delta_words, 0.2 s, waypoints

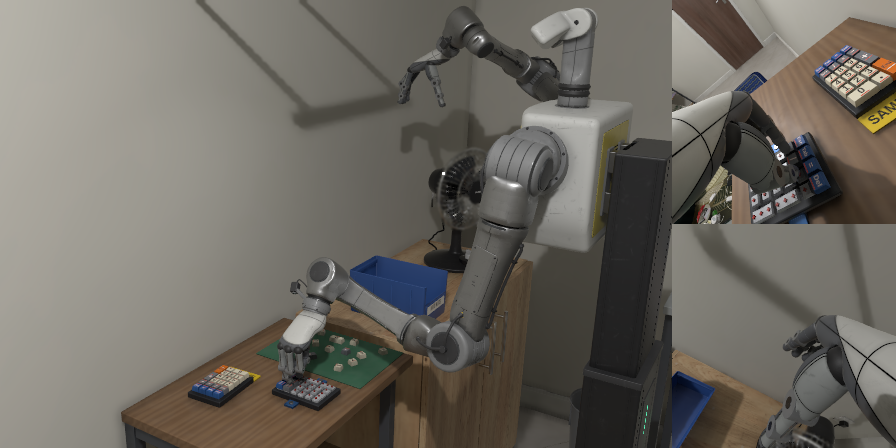R 237 266 1993, 0 100 0, -80 0 60, 104, tips 9 -10 133, 25 112 135, 7 113 135, -11 113 131. L -88 804 1434, 0 100 0, 53 0 85, 9, tips 16 -32 134, 17 -66 134, 7 -48 74, -11 -44 65. Base. Camera 1647, 0 30 95, 100 -1 0

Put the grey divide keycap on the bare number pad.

R right 0t500500500i500500500m500500500r500500500 L up 4 tipaway 0 open 3t500501500i499495501m500500500r500500500 B500500500
